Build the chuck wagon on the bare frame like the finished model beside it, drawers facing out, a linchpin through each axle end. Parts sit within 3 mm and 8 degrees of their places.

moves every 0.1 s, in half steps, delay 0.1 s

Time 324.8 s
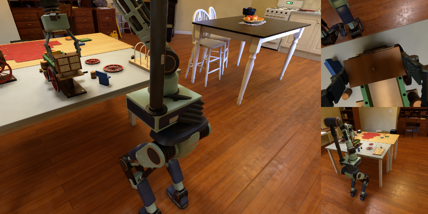C532 R390577474517596480424500435107e454493449

R499516498
R500522500
R500520500
R500516500
R500508500
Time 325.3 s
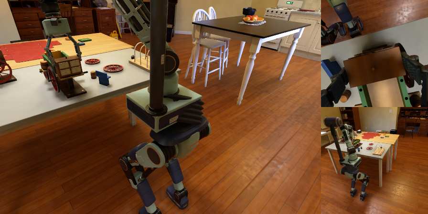C532 R389582474517597481423501436107e454493448

hold
R500502500
hold
R500502500500500500512
hold
hold
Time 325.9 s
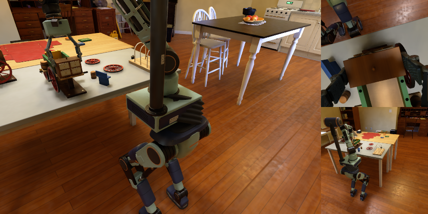C532 R390583474517597480423500436112e454493448

hold
R498496501
R498478504
R498456508500498500500
R507448515501486502500
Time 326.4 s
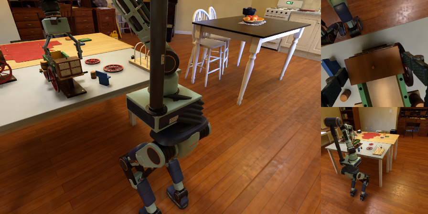C532 R389579475517597481423500436119e454493448

R515452521501472506500
R527468530502456508500
R539480537503444510500
R544494539504438507500
R549500538506436506500
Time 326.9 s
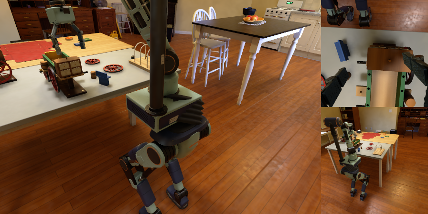C532 R395570481516598487448498415119e461488451

R548506534505434504500
R549510531504436502500
R546518530503436501500
R547524528504434500500
R544530523505436497500
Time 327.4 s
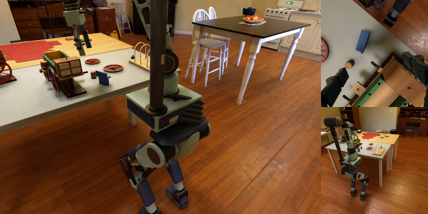C532 R409573492515599502513500401119e474482453

R542538519507436496478
R534546517506436494500
R529550513505436492500
R520554509505440492500e502500492
R513550506507446491500
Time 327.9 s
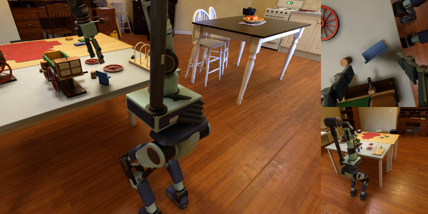C532 R419585497514598516569502427097e482480454

R507538503505458492500
R504526502503472493500
R503512501501486497500
hold
R501500502
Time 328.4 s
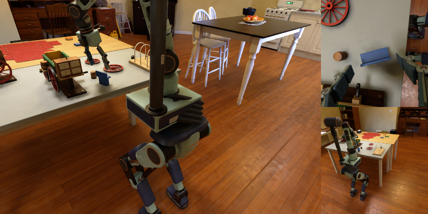C532 R421593497514596522587499450097e481480452

hold
hold
hold
R501524502
R503550505
R504560507
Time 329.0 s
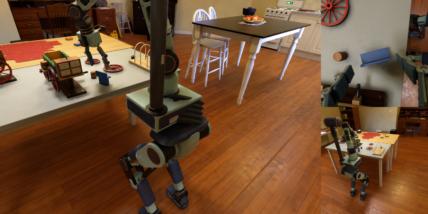C532 R421595498513597522586499450097e480481452

R504556507
R503540505
R503526501
R500510500
R500504500
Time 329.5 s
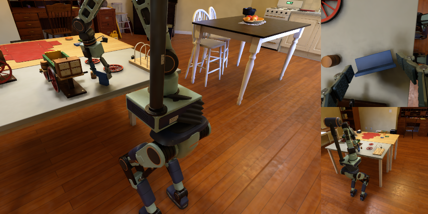C532 R422608499514597522586499450097e472483453

hold
R500500500500500500470
hold
hold
hold
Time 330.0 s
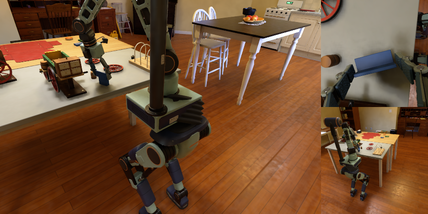C532 R422608499514597522586499450086e472483453

hold
hold
hold
hold
R500476500500498500500
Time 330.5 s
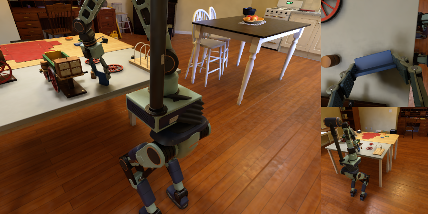C532 R422608499514597522586499450079e472483453

R498448501500496500500
R492424502498486501500
R483410506496476500500
R472406512496468500500
R458410516497462499500
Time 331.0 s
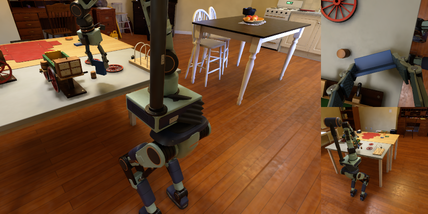C532 R420593500510597522591499459079e482480453

R441418519497460499500
R427428523498460501500
R417442524498460501500
R408452525499460503500
R402466527499460503500e433524510
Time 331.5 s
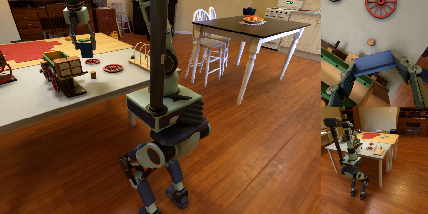C532 R400570505501598521600499499079e479481455

R401476525499460503500e430530512
R395486523502458503500
R398494524504458502500
R396502521504458502500
R397512520505460504500
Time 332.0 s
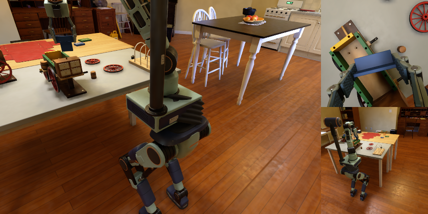C532 R372565512493598520593499537079e459490460

R416532516505464504500
R437546512505468504500
R464548506504476502500
R485538502502482503500
R497522499
